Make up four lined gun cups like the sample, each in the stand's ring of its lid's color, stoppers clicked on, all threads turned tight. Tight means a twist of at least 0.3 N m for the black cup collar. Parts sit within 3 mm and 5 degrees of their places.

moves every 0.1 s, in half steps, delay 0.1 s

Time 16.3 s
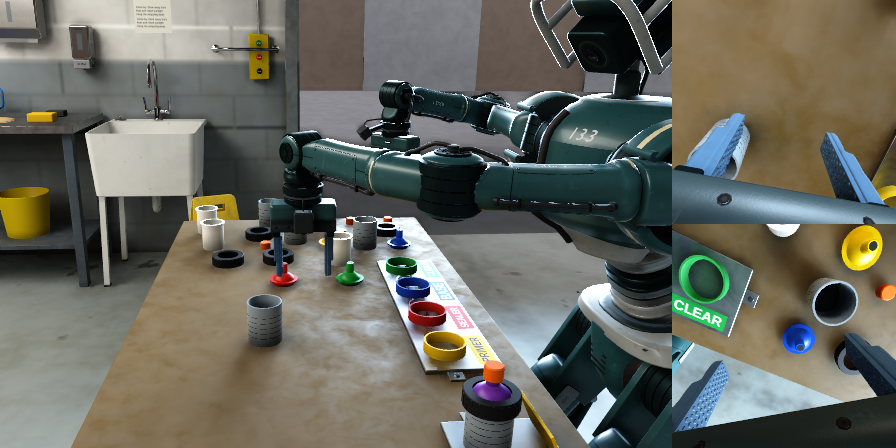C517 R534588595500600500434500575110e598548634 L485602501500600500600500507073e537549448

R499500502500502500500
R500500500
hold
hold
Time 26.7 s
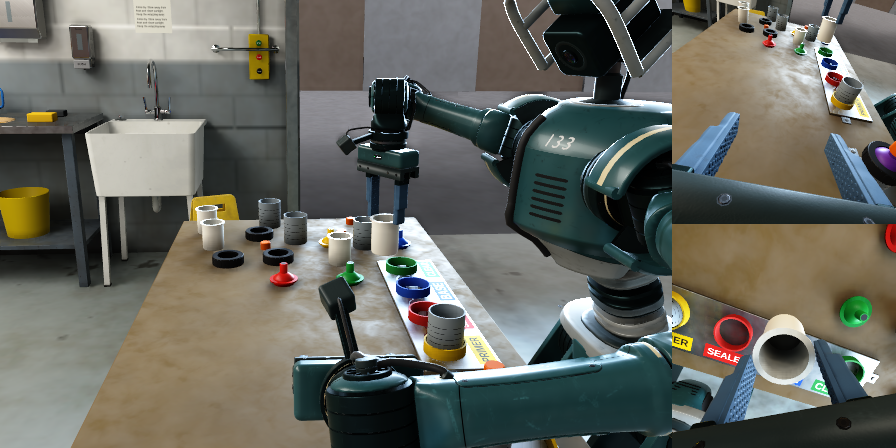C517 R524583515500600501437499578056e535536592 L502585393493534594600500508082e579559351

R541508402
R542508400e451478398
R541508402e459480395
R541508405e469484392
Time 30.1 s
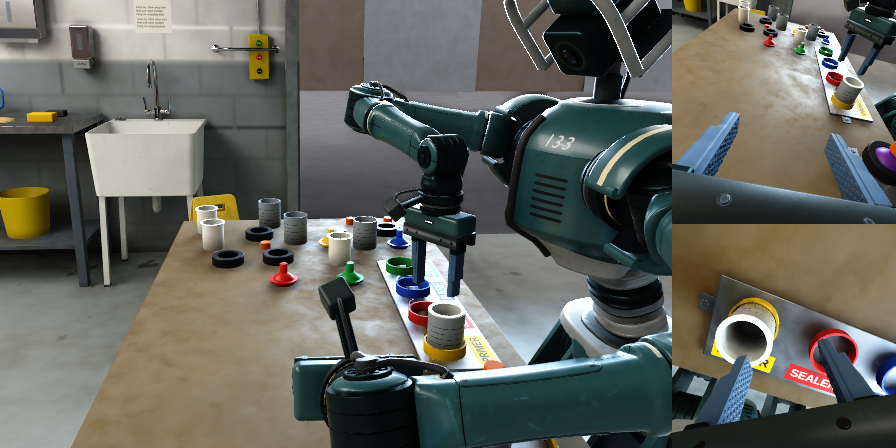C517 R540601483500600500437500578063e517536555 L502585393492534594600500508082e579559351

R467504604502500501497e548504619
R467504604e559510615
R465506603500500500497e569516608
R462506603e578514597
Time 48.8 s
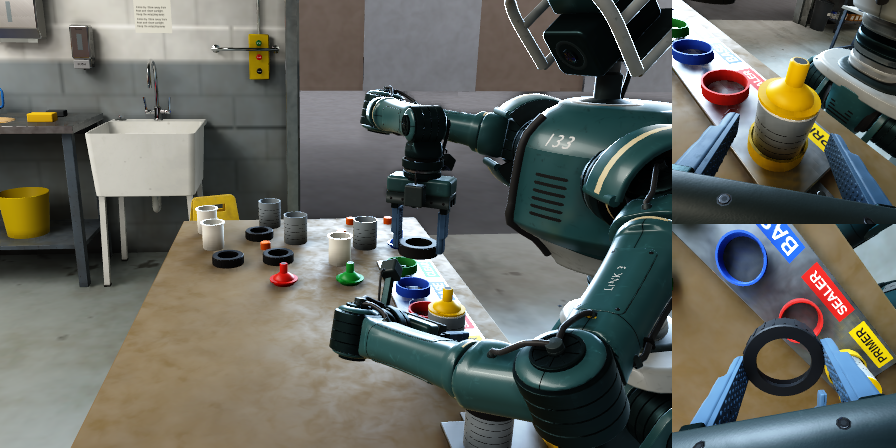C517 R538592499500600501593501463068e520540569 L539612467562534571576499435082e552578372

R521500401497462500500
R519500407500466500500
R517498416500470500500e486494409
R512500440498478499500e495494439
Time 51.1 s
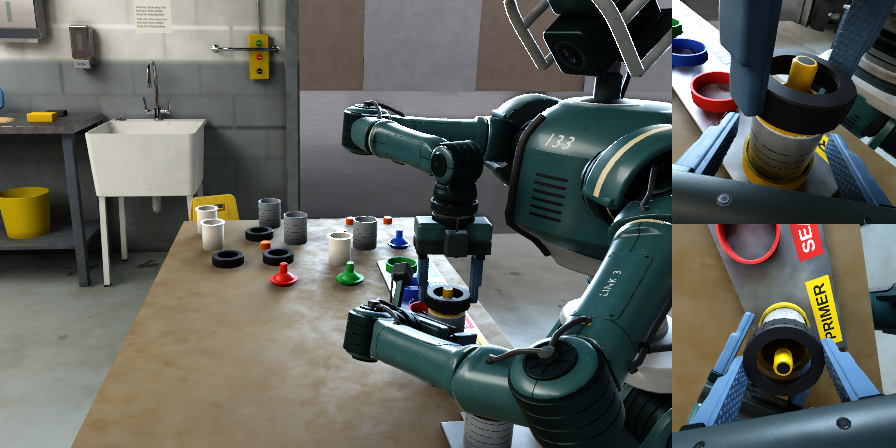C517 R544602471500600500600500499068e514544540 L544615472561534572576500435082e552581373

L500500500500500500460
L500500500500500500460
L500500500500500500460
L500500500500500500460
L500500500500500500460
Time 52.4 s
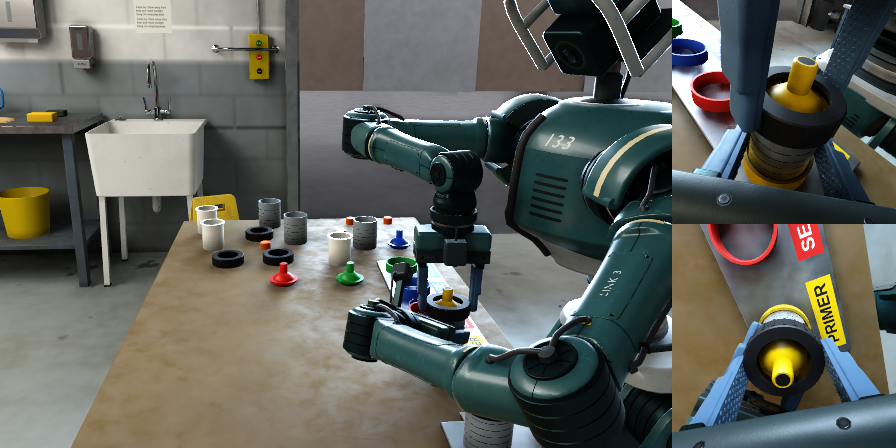C517 R544605471500600500600500492068e514546540 L544615472561534571576500435057e552581373

R500504500500606500500
R500504500500610500500
R500504500502610501500
R500504500502608501500
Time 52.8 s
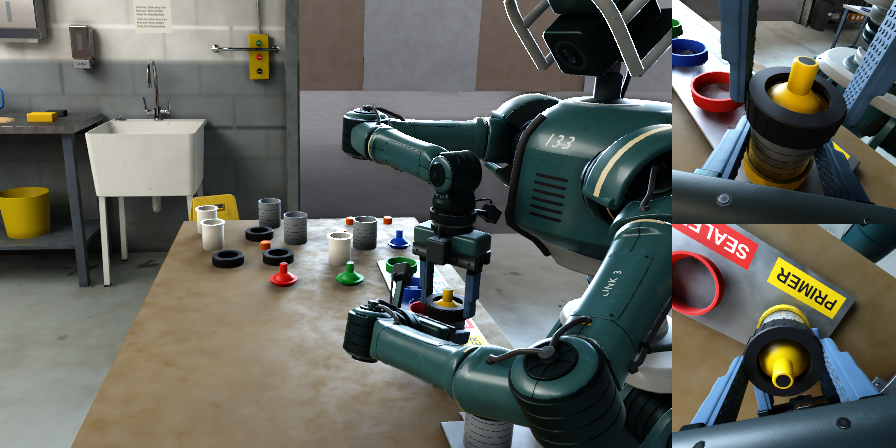C517 R544605471500600500565500424067e514547541 L544615472561533572576501435057e552581373

R500504500500608500500
R500504500500610500500
R500504500503608500500
R500504500503608500500e500494497
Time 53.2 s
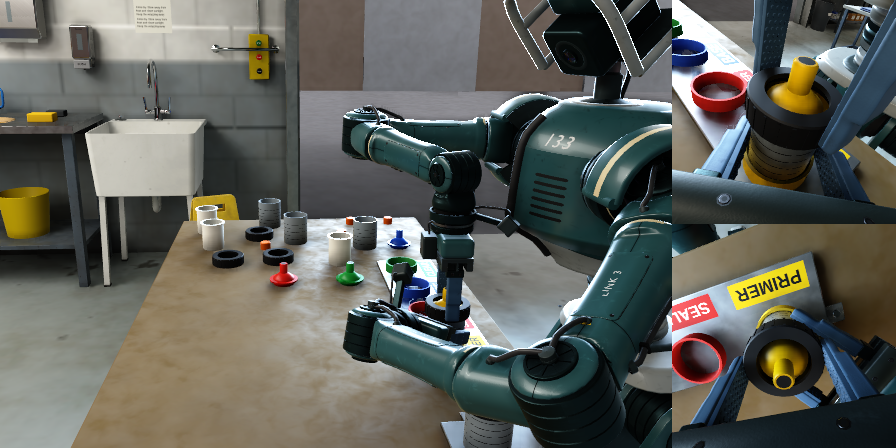C517 R544606471500600499479499402067e514547541 L544615472561533572576501435057e552581373

R500504500503610500500
R500504500503608500500
R500504500501608498500
R500504500501610498500
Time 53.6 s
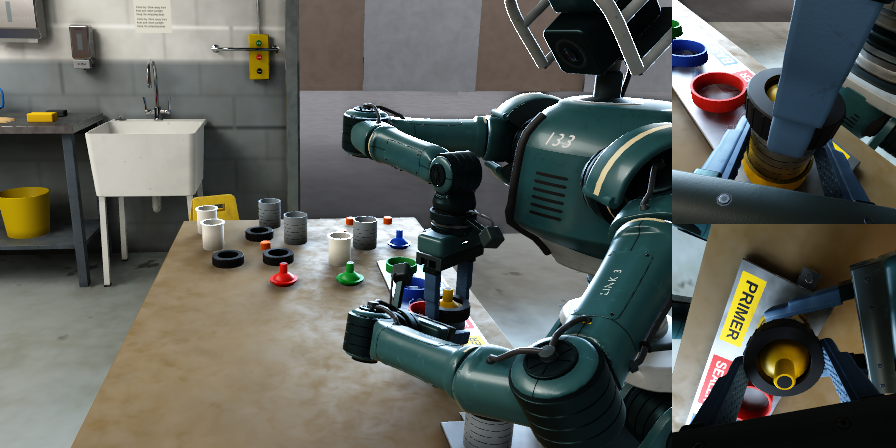C517 R544606471500600499415500448067e514546541 L544615472561533572576501435057e552581373

R500504500501610498500
R500504500501608498500
R500504500501608498500
R500504500501608498500e500494500
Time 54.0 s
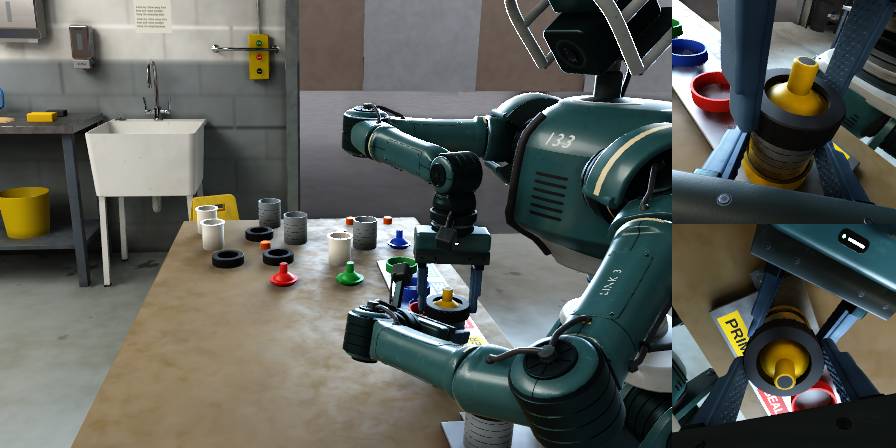C517 R544606471500600499404500527067e514546541 L544615472561533572576500435057e552580373

R500504500501610498500
R500504500501610498500
R500504500501608498500
R500504500501608498500
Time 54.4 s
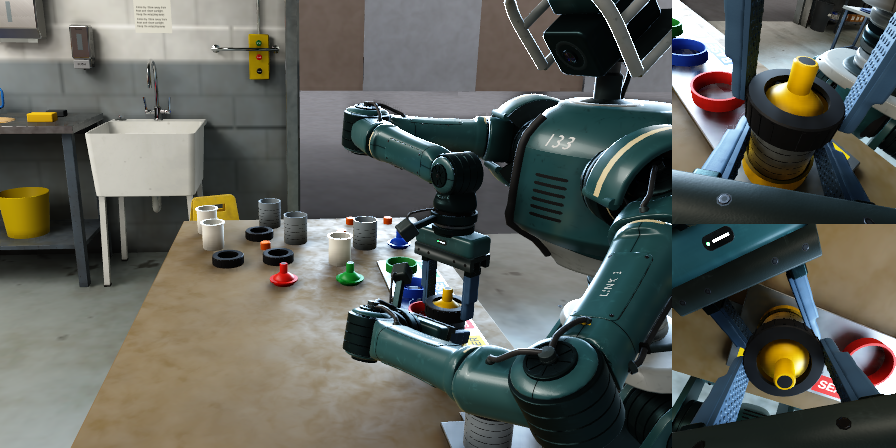C517 R544606471499600500445500584067e514544540 L544615472561533572576500435057e552581373

R498504499500608500500
R498504499500608500500
R498504499500608500500
R498504499500584500500
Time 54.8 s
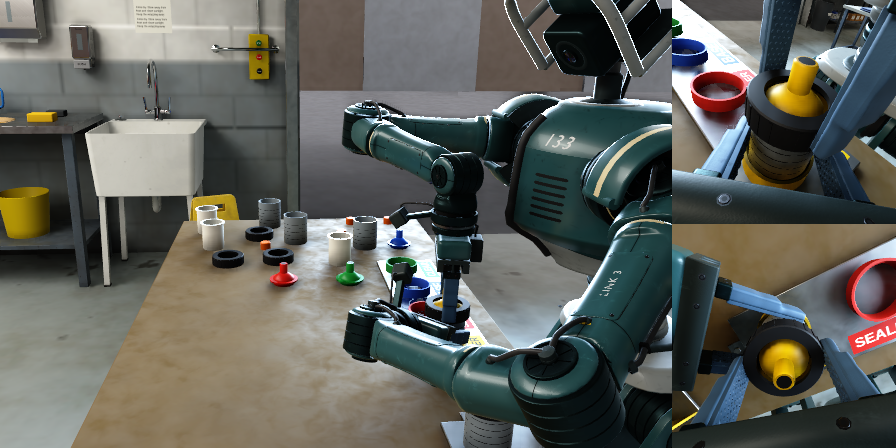C517 R544606471499600500533500594067e514544540 L544615472561533571576500435057e552581373

R500504500500542500500
hold
hold
R498504499498500499512
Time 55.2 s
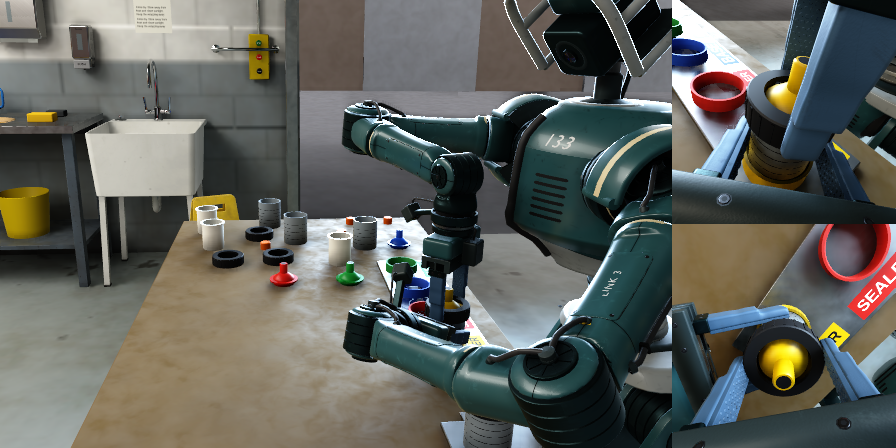C517 R544606471499600500558500581067e514544540 L544615472561534571576500435057e552581373

hold
hold
hold
R502500501500494500500
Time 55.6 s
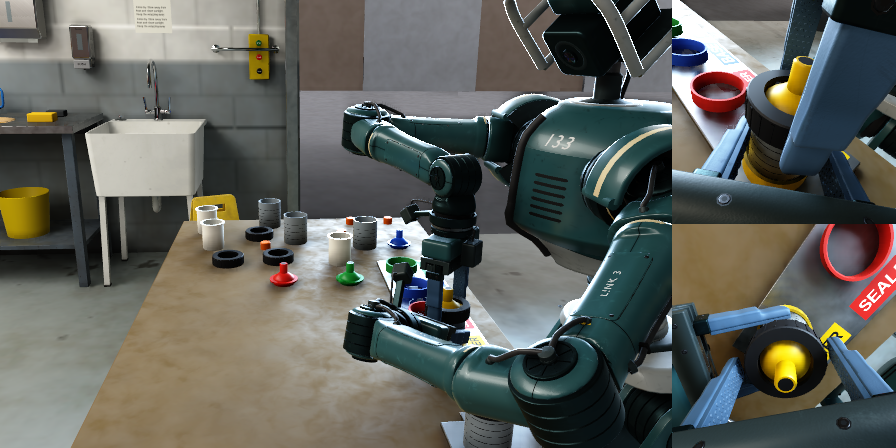C517 R544607471500600500558500581079e514544540 L544615472561533572576500435057e552581373

R500500500500454500500
R500500500500412500500
R500500500500394500500
R500500500500392500500
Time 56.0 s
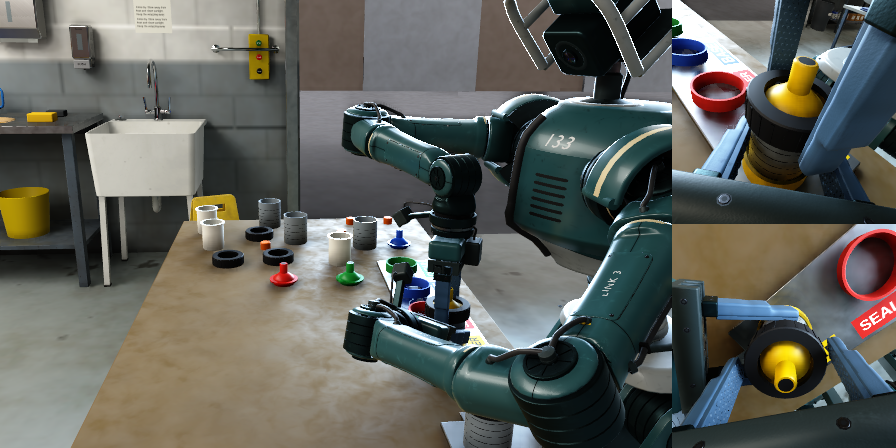C517 R544607471500600500528500596079e514545540 L544615472561534572576500435057e552581373

R500500500499392502500
R500500500497392500500
R500500500498390499500e500496503
R500500500500390500500
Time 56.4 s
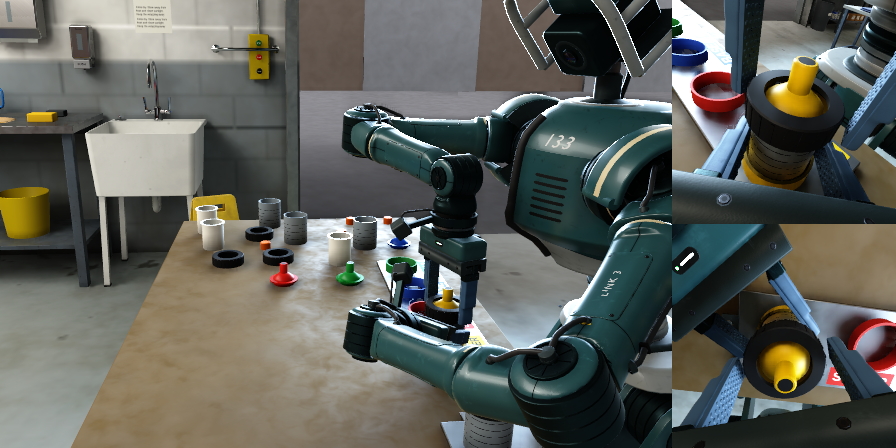C517 R544607471500600500448500585079e514546541 L544615472561534572576500435057e552581373

R500500500500390500500
R500500500500392500500
R500500500500392500500
R500500500500390500500
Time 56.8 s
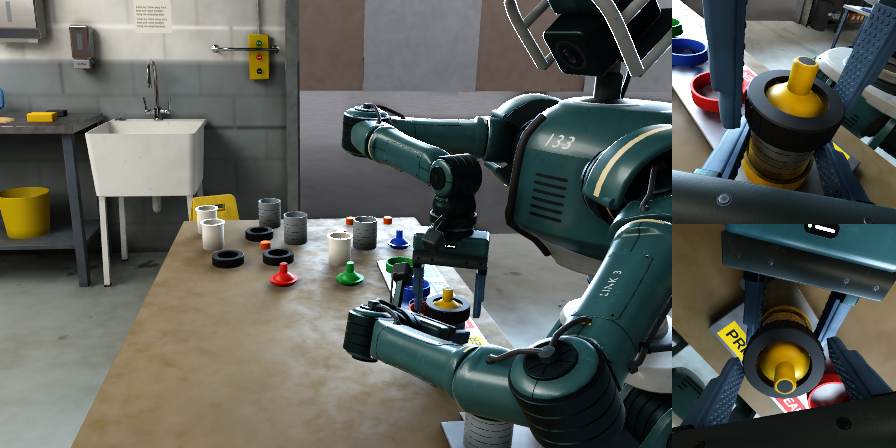C517 R544607471500600500402500519079e514545540 L544615472561534572576500435057e552581373

R500500500498390499500
R500500500498392499500
R500500500500392500500
R500500500500392500500
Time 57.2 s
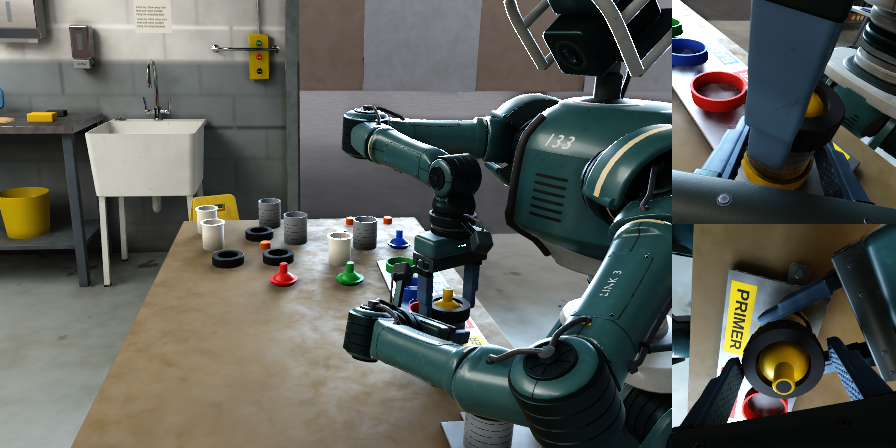C517 R544607471500600500427500432079e514546540 L544615472561534572576500435057e552581373

R500500500498390499500
R500500500498398499500e501494498
R500500500500436500500
R500500500500478500500
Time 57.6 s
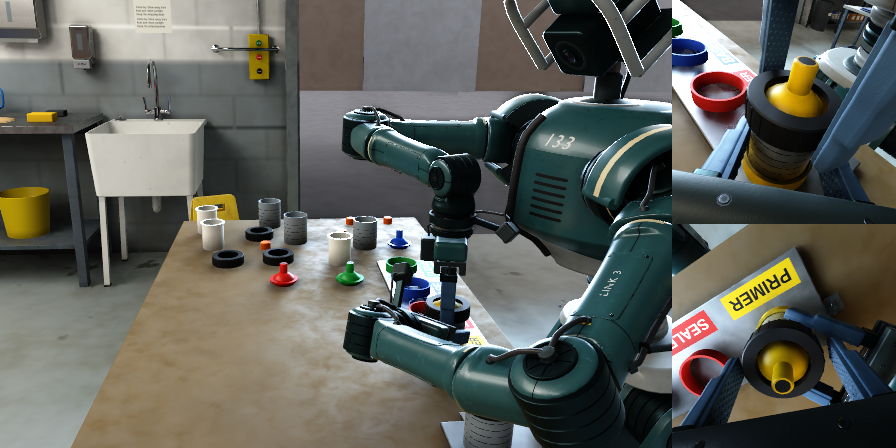C517 R544607471501600500495500400079e514546540 L544615472561534572576500435057e552581373

hold
R500500500500500500460
R500500500500500500460
R500500500500500500460
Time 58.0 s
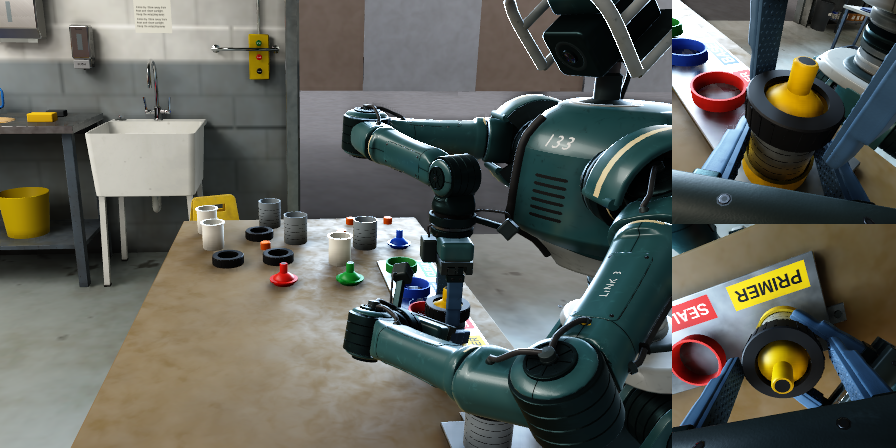C517 R544607471501600500499500400073e514546540 L544615472561534572576500435057e552581373

R500500500500502500460
R500500500500508500490
R500500500500546500490
R500500500500588500490
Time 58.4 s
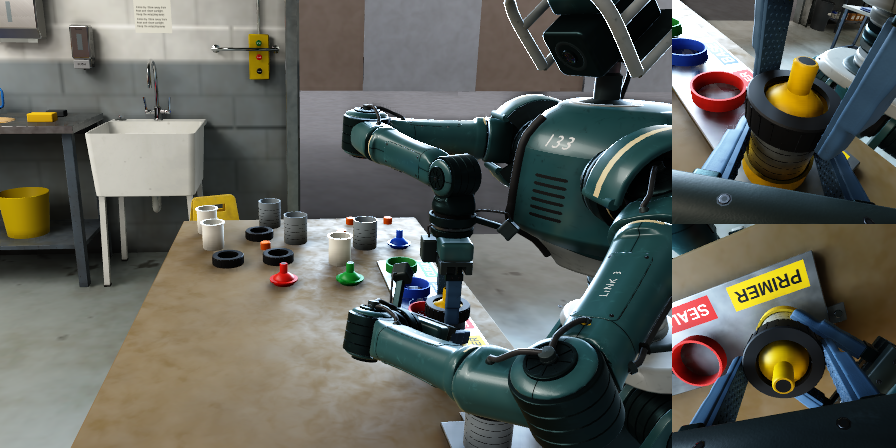C517 R544607471501600500497500400068e514546540 L544615472561534571576500435057e552581373

R500500500502606501500
R500500500502608501500
R498500499500608500500
R498500499500608500500
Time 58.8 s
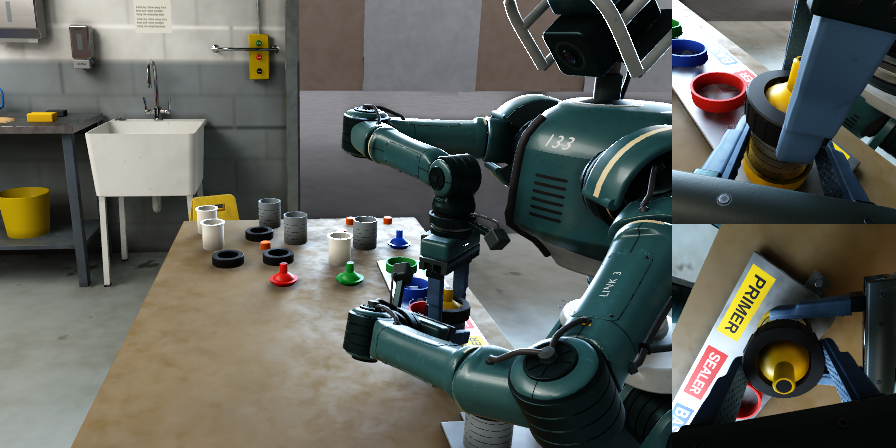C517 R544607471501600500430500428068e514546541 L544615472561533572576501435057e552581373

R500500500502608501500
R500500500502610501500
R500500500502610501500
R498500499502608501500
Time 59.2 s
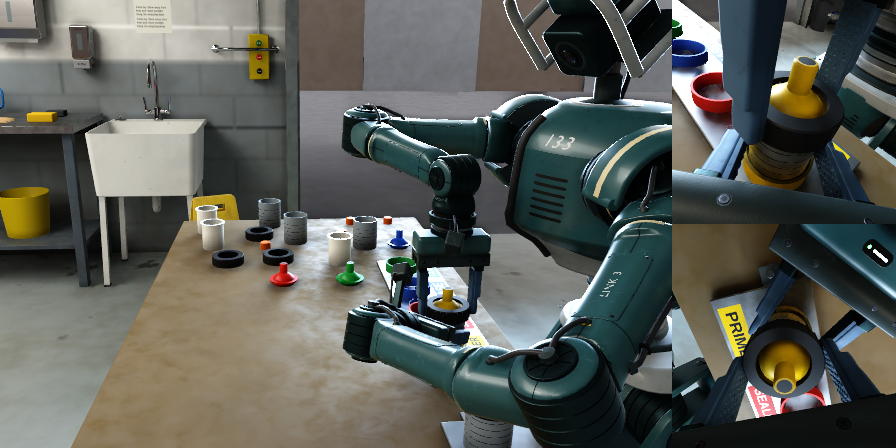C517 R544607471500600499400500503068e514546541 L544615472561533572576501435057e552581373

R498500499502608501500
R500500500502610501500
R500500500502610501500
R500502500501610498500
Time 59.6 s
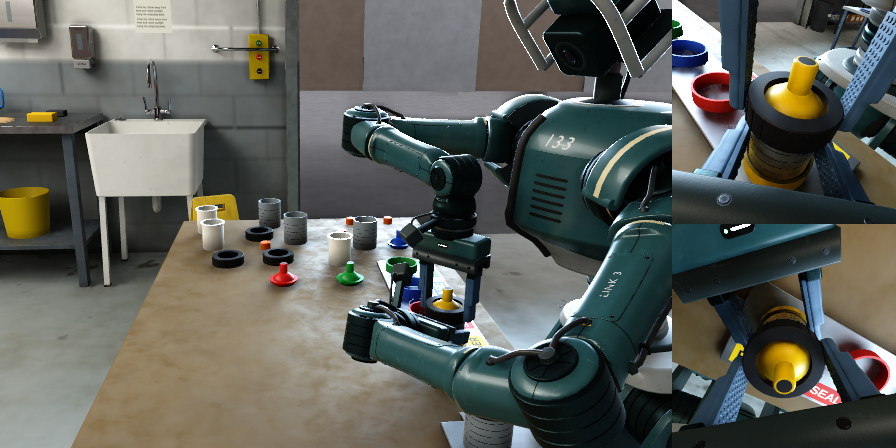C517 R544607471500600499435500576068e514545541 L544615472561533572576501435057e552581373

R498502499501608498500
R499500502503608500500
R500500500503610500500
R500500500502600501500
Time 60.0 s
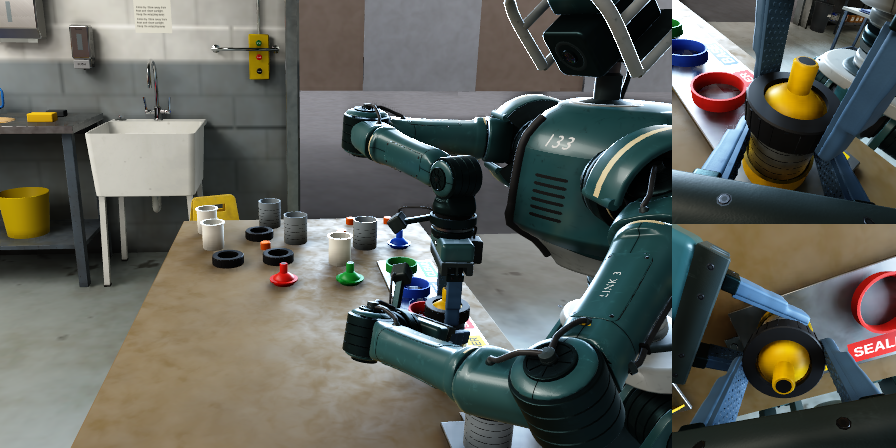C517 R544607471500600500512500599068e514545540 L544615472561533572576500435057e552581373

R500500500500564500500
hold
hold
hold
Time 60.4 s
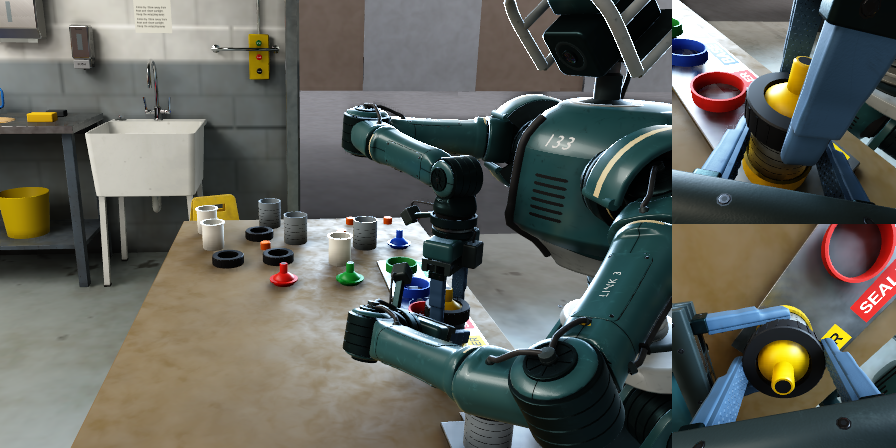C517 R544607471499600500557501582068e514545540 L544615472561533572576500435057e552581373

R500500500501500498511
L500500500499500502500
R500500500
R500500500500500500500
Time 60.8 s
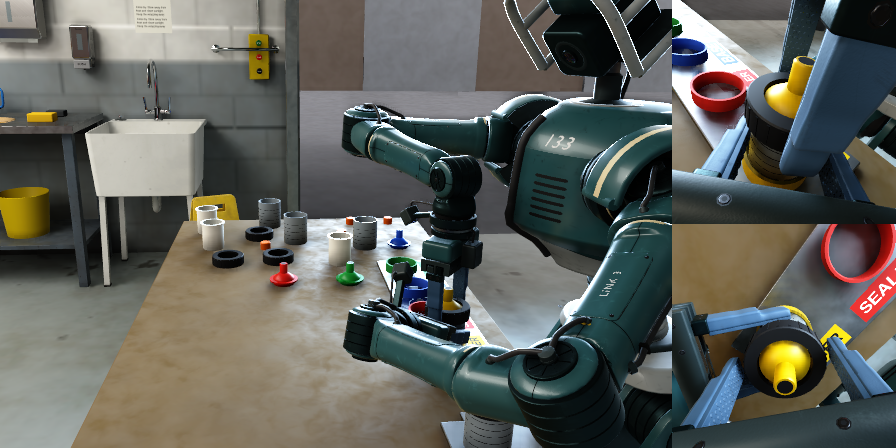C517 R544607471500600500557500582079e514545540 L544615472561534571576500435057e552581373

R500500500500476500500
R500500500500430500500
R500500500500400500500
R500500500500392500500
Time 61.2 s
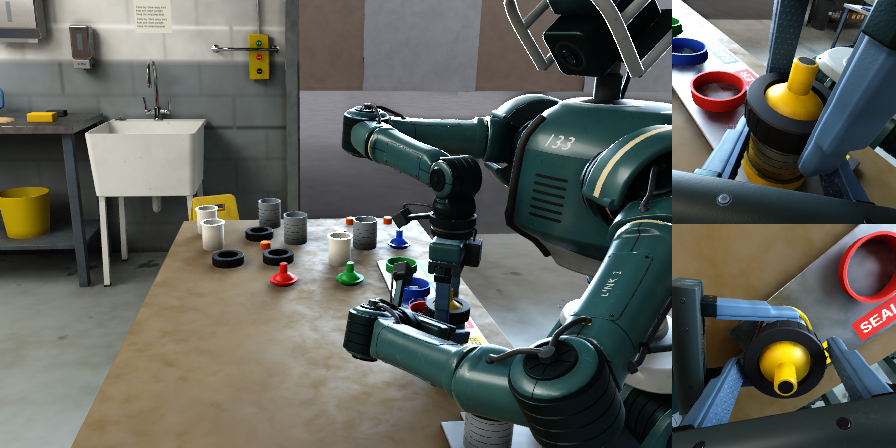C517 R544607471500600500526500597079e514545540 L544615472561534571576500435057e552581373

R500500500498392499500
R500500500498390499500e500496503
R500500500499390502500
R500500500499390502500
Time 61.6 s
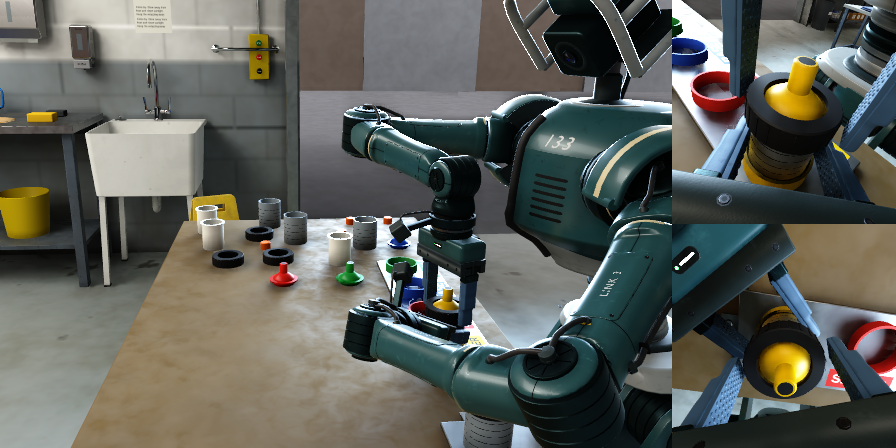C517 R544607471500600500437500578079e514545540 L544615472561534571576500435057e552581373

R500500500500392500500
R500500500500392500500
R500500500498390499500
R500500500498390499500
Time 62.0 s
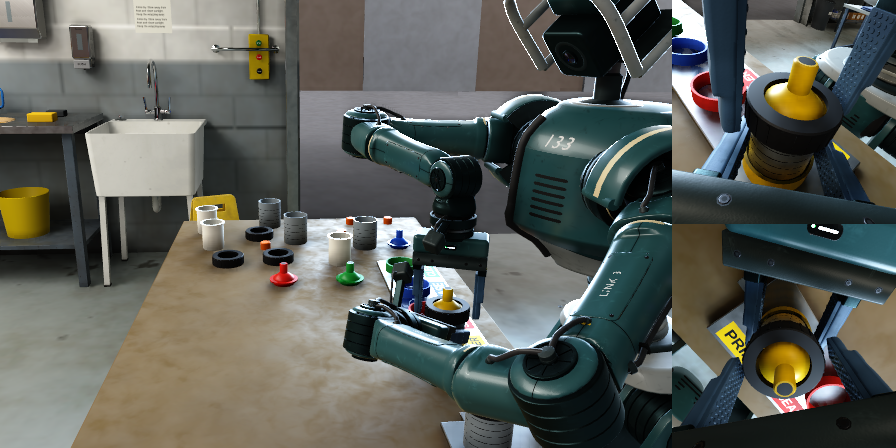C517 R544607471500600500401500516079e514546540 L544615472561534571576500435057e552581373

R500500500500392500500
R500500500500392500500e501492496
R500500500500390500500
R500500500500390500500
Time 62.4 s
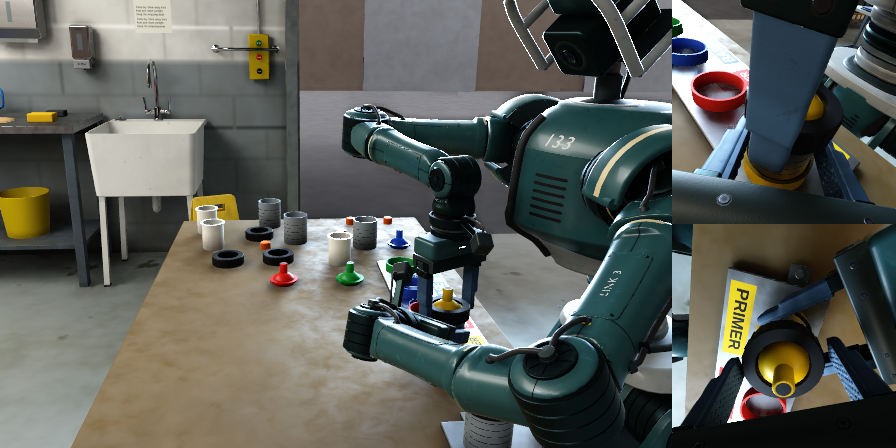C517 R544607471500600500428500430079e514545540 L544615472561534571576500435057e552580373

R502500501500392500500
R500500500498392499500
R500500500498416499500
R500500500500460500500
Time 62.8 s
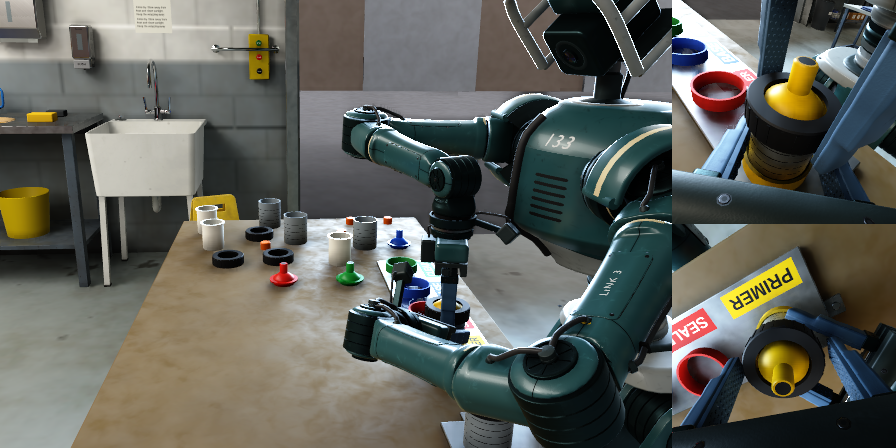C517 R544607471501600500490500400079e514546540 L544615472561534571576500435057e552580373

hold
hold
R500500500500500500460
R500500500500500500460
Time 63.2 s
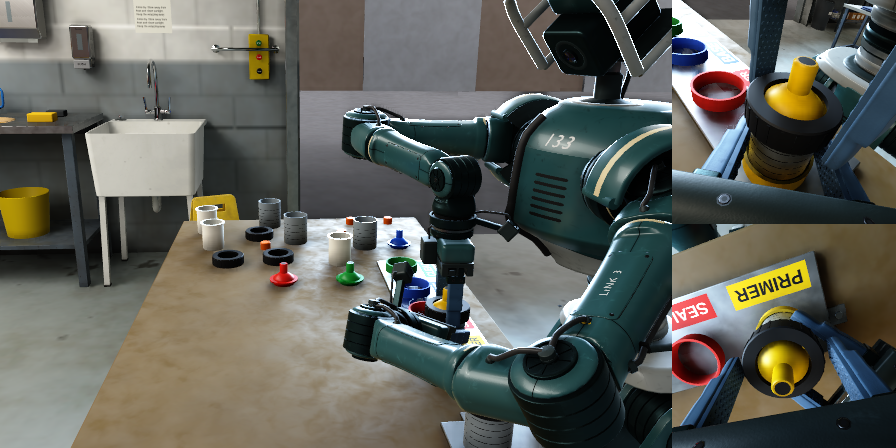C517 R544607471500600500500500400079e514546540 L544615472561534571576500435057e552580373

R500500500500500500460
R500500500500500500460
R500500500500500500490
R500500500500500500490
R500500500500526500490
